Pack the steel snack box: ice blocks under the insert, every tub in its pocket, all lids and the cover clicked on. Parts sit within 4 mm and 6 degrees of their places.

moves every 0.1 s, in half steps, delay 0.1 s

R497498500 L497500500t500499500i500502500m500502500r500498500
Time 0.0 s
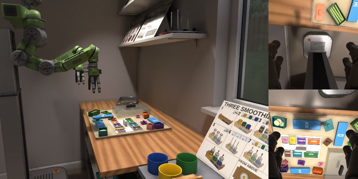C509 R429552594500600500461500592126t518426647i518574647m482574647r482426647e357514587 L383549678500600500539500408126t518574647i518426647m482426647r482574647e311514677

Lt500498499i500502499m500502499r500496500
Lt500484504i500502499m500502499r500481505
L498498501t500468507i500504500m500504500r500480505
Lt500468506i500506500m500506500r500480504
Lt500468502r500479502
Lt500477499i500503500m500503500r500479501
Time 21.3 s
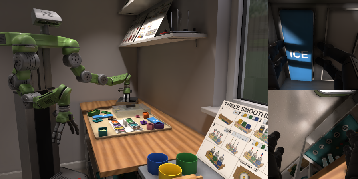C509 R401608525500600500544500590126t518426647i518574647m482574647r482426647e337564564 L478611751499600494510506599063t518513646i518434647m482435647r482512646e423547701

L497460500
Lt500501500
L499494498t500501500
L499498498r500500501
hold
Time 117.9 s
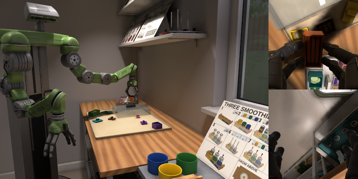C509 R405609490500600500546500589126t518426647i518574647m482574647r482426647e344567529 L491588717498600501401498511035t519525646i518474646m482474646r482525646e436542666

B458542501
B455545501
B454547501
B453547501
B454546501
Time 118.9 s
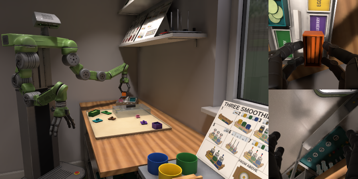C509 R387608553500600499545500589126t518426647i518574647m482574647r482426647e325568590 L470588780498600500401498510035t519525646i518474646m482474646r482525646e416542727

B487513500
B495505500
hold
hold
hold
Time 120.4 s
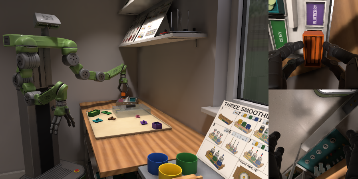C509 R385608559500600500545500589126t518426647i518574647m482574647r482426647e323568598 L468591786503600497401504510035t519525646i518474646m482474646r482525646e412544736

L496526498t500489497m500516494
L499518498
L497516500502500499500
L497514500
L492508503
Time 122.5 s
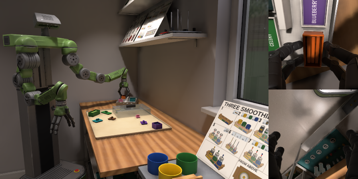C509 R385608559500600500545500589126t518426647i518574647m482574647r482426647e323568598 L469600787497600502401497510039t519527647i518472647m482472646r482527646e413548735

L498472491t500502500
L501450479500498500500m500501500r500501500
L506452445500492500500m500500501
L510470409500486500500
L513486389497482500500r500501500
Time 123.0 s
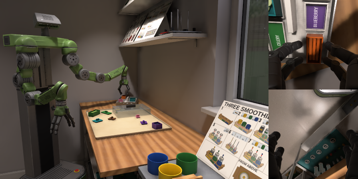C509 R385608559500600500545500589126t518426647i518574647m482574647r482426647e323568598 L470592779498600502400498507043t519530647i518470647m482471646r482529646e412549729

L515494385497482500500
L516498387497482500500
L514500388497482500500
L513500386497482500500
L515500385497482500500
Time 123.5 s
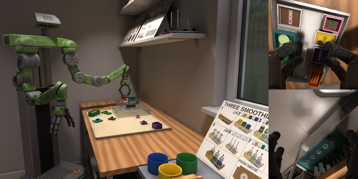C509 R385608559500600500545500589126t518426647i518574647m482574647r482426647e323567598 L474591752499600501400499492043t519530647i518470647m482471647r482530646e411554716

L515498385498482501500
L515498385498482501500
L513500386499482498500
L514500391499484498500
L511498406497486500500
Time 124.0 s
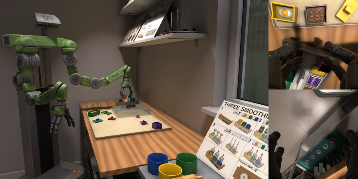C509 R385608559500600500545500589126t518426647i518574647m482574647r482426647e323567598 L479591718500600501404500474043t519530647i518470647m482471647r482530646e409556700

L508498428497488500500
L502498460
L500498487
hold
hold
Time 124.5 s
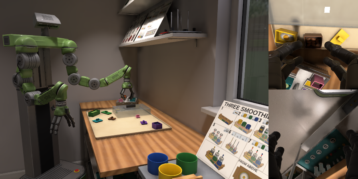C509 R385608558500600500545500589126t518426647i518574647m482574647r482426647e323567598 L481591705499600500406499467043t519530647i518470647m482471647r482530646e410556696

Le485464497
Le485464497
hold
hold
L497516500502498499500t500506500i500494500m500494500r500505500
L496534501t500509500i500491500m500490500r500509500e492522499
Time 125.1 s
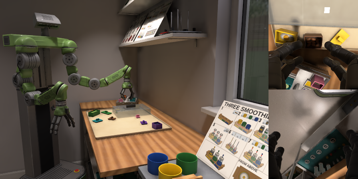C509 R385608559500600500545500589126t518426647i518574647m482574647r482426647e323567598 L481591706500600500406500467043t519530647i518470647m482471647r482530646e410556696

L496544501e489520499
L497546500e489516496
L497544500t500502500
L499538498
L498530501i500499500
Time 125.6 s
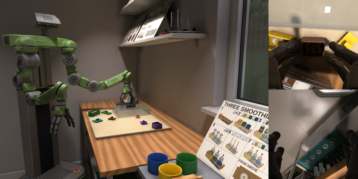C509 R385608559500600500545500589126t518426647i518574647m482574647r482426647e323568598 L481604706500600500406500467061t519539647i518462647m482461647r482538646e407561696

L497520500
L497508500
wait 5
L498498501
hold
hold
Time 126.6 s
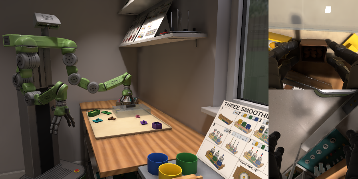C509 R385608559500600500545500589126t518426647i518574647m482574647r482426647e323568598 L481607706500600500406500467062t519539647i518461646m482461647r482538646e407564696

hold
Lt500495500i500505500m500505500r500495500
hold
Lt500495500i500505500m500505500
L497496500t500495500i500505500m500505500r500495500
Lt500497499i500505499m500505499
L497498500t500493498i500511498m500511498r500489498
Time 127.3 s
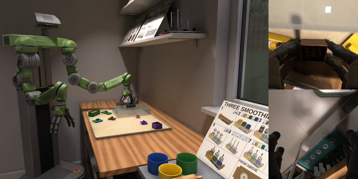C509 R385608559500600500545500589126t518426647i518574647m482574647r482426647e323568598 L481607706500600500406500467052t519534647i518466647m482466647r482534646e407564696

Lt500489497i500517496m500517496r500483496
Lm500517496
Lt500489498
L497496500
L498484501
L500462503
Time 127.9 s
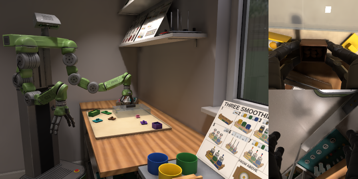C509 R385608559500600500545500589126t518426647i518574647m482574647r482426647e323568598 L480607706500600500406500467049t519532646i518467646m482467646r482532646e407564696

L504446522500508500500
L512440549501520502500
L521446573501528502500
L525460584498532501500
L526472589498534501500
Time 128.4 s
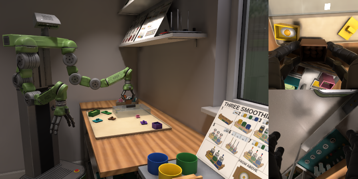C509 R385608558500600500545500589126t518426647i518574647m482574647r482426647e323568598 L484594717499600500402499482049t519532646i518467646m482467646r482532646e414553702

L524478590500534500500
L521482580500530500500
L517486565500526500500
L512490541502518499500
L502494516
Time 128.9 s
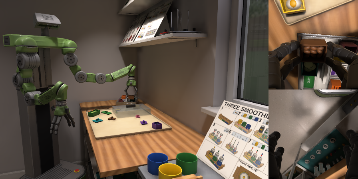C509 R385608559500600500545500589126t518426647i518574647m482574647r482426647e323568598 L490590738498600499400498509049t519532646i518467646m482467646r482532646e421544712

hold
hold
L499496498
hold
hold
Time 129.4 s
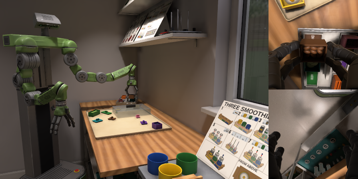C509 R385608559500600500545500589126t518426647i518574647m482574647r482426647e323568598 L491589739498600500401498511049t519532646i518467646m482467646r482532646e421544713

L498506501493500498500
L498516501487498493500
L497526502487498493500
L498530501491500495500
L498526501
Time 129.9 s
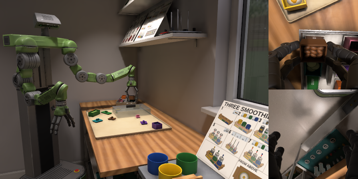C509 R385608559500600500545500589126t518426647i518574647m482574647r482426647e323568598 L491593739501600493401502510049t519532646i518467646m482467646r482532646e420547714

L497518500
L496516498
L497514500
L495510504
L492502506
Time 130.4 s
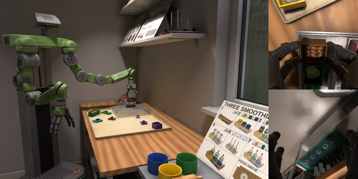C509 R385608559500600500545500589126t518426647i518574647m482574647r482426647e323568598 L491599740502600491401503510049t519532646i518467646m482467646r482532646e420550715

L494502499509500505500
L501502494519500511500
L502504493515500509500
L500504497508500504500
L497502500
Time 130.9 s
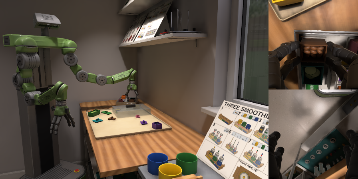C509 R385608559500600500545500589126t518426647i518574647m482574647r482426647e323568598 L491601740497600499401497510049t519532646i518467646m482467646r482532646e421549713

hold
L497498500
hold
Lt500492499i500512498m500512498r500488498
L499500498t500497499i500504499m500504499r500496499
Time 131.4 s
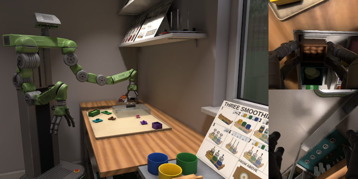C509 R385608559500600500545500589126t518426647i518574647m482574647r482426647e323568598 L491602740497600501401497510049t519532646i518467646m482467646r482532646e421550712

Lt500501500i500499500m500499500r500501500
L497500500t500501500i500499500m500499500r500501500
Lt500502500i500498500m500498500r500502500
Lt500502500i500498500m500498500r500502500
L498492497
L500472493500498500500
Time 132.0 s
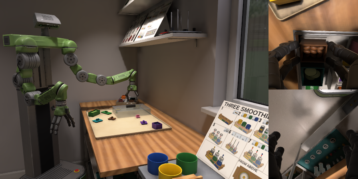C509 R385608559500600500545500589126t518426647i518574647m482574647r482426647e323568598 L491602740497600501401497510055t519536646i518464646m482464646r482535646e421550712

L504454482503496500500t500501500m500499500r500501500
L513454452509490498500
L523464419513484497500
L530476401516480495500
L531482400518480497500
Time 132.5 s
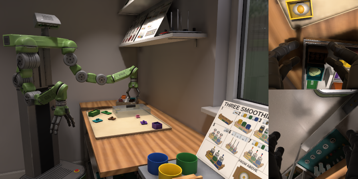C509 R385608559500600500545500589126t518426647i518574647m482574647r482426647e323568598 L495593728498600508400498501056t519536646i518464646m482464646r482536646e423548706

L525488415513484497500
L520490437509486498500
L509494465506492498500
L501496489
hold
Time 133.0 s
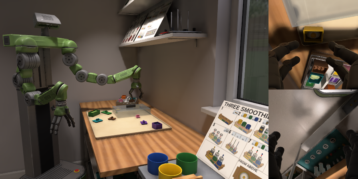C509 R385608559500600500545500589126t518426647i518574647m482574647r482426647e322568598 L501591711498598518401500488056t519536646i518464646m482464646r482536646e427547695

hold
L497516502498500501500t500503500i500497500m500497500r500503500
L498536507i500496500m500496500r500504500
L497552510t500503500e497516502
L497556510500500500500
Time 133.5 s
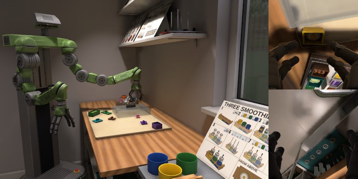C509 R385608559500600500545500589126t518426647i518574647m482574647r482426647e322568598 L501596712498599517401499489061t519539646i518462646m482461646r482539646e427548695

L496546508
L498530507
L496520505
L496514501
L497506500
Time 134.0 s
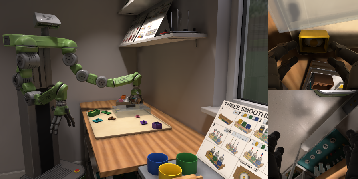C509 R385608559500600500545500589126t518426647i518574647m482574647r482426647e322567598 L501606714497598517401499488063t519540646i518460646m482460646r482540646e426552696

L497500500
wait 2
Lt500497500i500503500m500503500r500497500
Lt500495500i500505500m500505500r500495500
hold
Lt500495500i500505500m500505500r500495500
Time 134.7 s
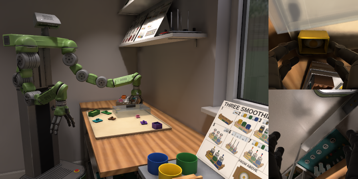C509 R385608559500600500545500589126t518426647i518574647m482574647r482426647e322567598 L500607714497598517401499488056t519536646i518464646m482464646r482536646e425552696

Lt500495500i500505500m500505500r500495500
Lt500499500i500501500m500501500r500499500
Lt500495499i500508499m500507499r500493499
Lt500490498i500517497m500514497r500486497
Lt500486497i500522495m500519495r500481495
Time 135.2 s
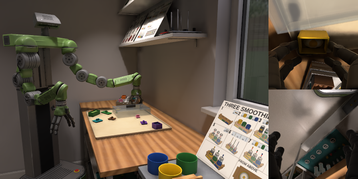C509 R385608559500600500545500589126t518426647i518574647m482574647r482426647e322567598 L500607714497598517401499488052t519534646i518466646m482469646r482530646e425552696

L497496500m500514496r500486496
L497492500t500482497i500522495m500510498r500490498
L497470500t500486497i500518496m500501501r500500501
L496446501t500489499i500514498m500495503r500506503
L487430513500502500500t500492499i500511498m500491503r500509503
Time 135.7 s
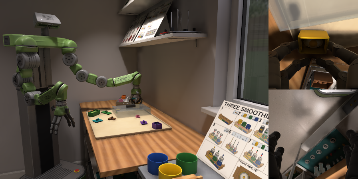C509 R385608559500600500545500589126t518426647i518574647m482574647r482426647e322567598 L500601714498598517401500489051t519533647i518466647m482485643r482515643e426551696

L474426528500504500500t500494499i500509499m500490503r500509503
L453442551501506502500t500495499i500508499m500492502r500508502
L440462569500510503500i500507499m500494501r500506501
L433478580500512503500t500496499i500506499m500495500r500505500
L431484581500512503500
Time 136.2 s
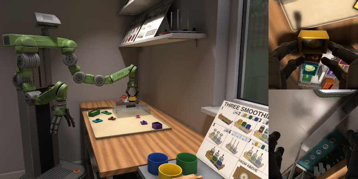C509 R385608559500600500545500589126t518426647i518574647m482574647r482426647e322567598 L490589726499599517400500495052t519534647i518466647m482474646r482526646e420549700

L431490581501512504500t500495499i500508499m500499500r500501500
Re502502499 L431492581501512504500t500491498i500513498m500506499r500494499e456498529
L431496581500512503500t500487497i500519496m500512497r500488497
L431498578500510503500t500484496i500523494m500516496r500484496
L443502567502510503500t500486497i500520495m500508498r500492498
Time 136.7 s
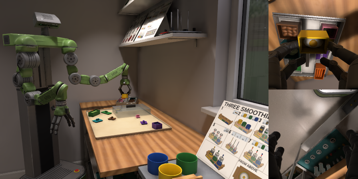C509 R385608559500600500545500589126t518426647i518574647m482574647r482426647e323568598 L471587750500599517400498507051t519533647i518466647m482482644r482518643e405551709

L457502549501508502500t500490498i500515497m500499501r500501501
L475502527t500492499i500512498m500492502r500508502
Lt500494499i500510498m500490502r500510502
L497498500501500502500t500494499i500508499m500492502r500508502
Lt500495499i500507499m500494501r500506501
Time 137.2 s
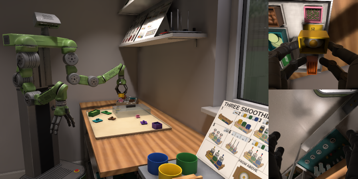C509 R385608559500600500545500589126t518426647i518574647m482574647r482426647e323568598 L465588757499599517401498511051t519534647i518466647m482478645r482522645e402552712

L499498498502500499500i500506499m500495501r500505501
L496504495508500494500t500494499i500508498m500499500r500501500
L495514491513500490500t500491498i500513497m500504499r500496499
L497526492511500491500t500487497i500518496m500510497r500490497
L499532498508500494500t500486497i500519496m500511497r500489497
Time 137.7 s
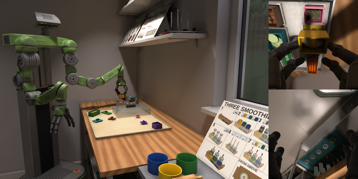C509 R385608559500600500545500589126t518426647i518574647m482574647r482426647e323568598 L465590756504597523401501511051t519533647i518466647m482475645r482525645e400556709

L500528503505500496500t500488498i500518497m500506499r500494499
L500520503t500491498i500514497m500499501r500501501
L498516501t500493499i500511498m500494502r500506502
L496516501t500494499i500509499m500492502r500508502
L492510496t500495500i500508499m500493502r500507502
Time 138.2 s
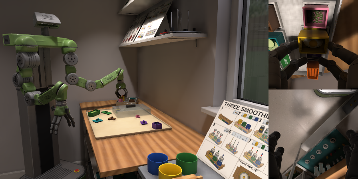C509 R385608559500600500545500589126t518426647i518574647m482574647r482426647e323568598 L466597757505596526401503511051t519533647i518466647m482479645r482520644e397561708

L491502495t500496499i500507499m500494501r500506501
L494504499490500507500i500506499r500504501
L502508506483500513500
L505508506486500511500t500493499i500511498m500503499r500497499
L502506503494500505500t500489498i500517497m500509498r500491498
